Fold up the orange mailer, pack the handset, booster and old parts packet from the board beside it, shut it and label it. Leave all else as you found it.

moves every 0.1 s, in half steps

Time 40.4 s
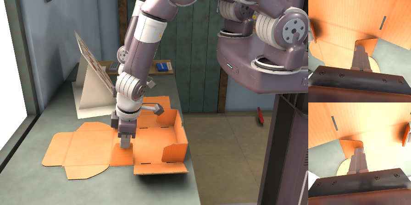C526 R474631487491596473511474404000e511517518 L478631449485596526505527404000e519515440

R538458504512500494500 L504454462480542508500
R574478460516500488500 L504464474470580516540
R588512446518500488500 L504470482468598516528
R586544450518500490500 L502474484466602514525
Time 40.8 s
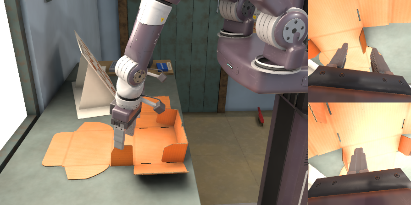C526 R487628482497599484509484402000e518511510 L479623442486598514454506411058e522507441

R570562462516502492500 L500490488468602510500
R552566474512502494500 L498508492470602506512
R530554488506500498500 L496530496474592504500
R510538498 L496546500478576502500
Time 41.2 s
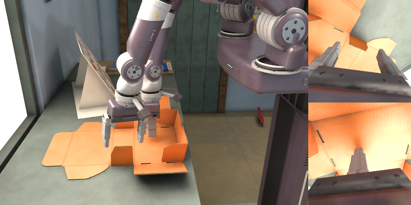C526 R499641476501600494508494401000e521521499 L478625440486599502406488468093e521509444

R502524502 L500562502486548500500
R502516502 L506570504494520500500
L506546502498506502500
hold
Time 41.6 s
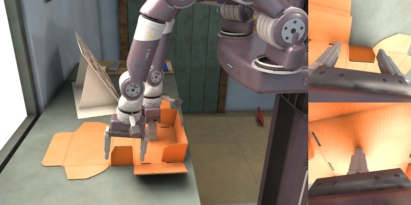C526 R499644476500600493508493401000e520524499 L478638440486599499401486493093e517519445

R502508502
hold
L504498502
R502510502 L514492504500500500500
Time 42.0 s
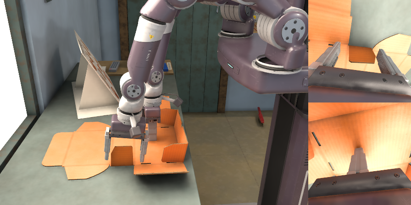C526 R499644476500600493508493401000e520524499 L478638440486599499401486492093e517519445

R502512502 L524486506500502500500
L530478506500502498500
L534470506500500494500
L542468506502500486500
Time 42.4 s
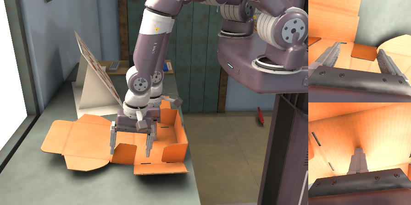C526 R499644476500600493508493401000e520524499 L482634441485599499401485493094e520513445

L548472506502500480500
L552476506502500476500
L558480506502500474500
L560490506502500474500
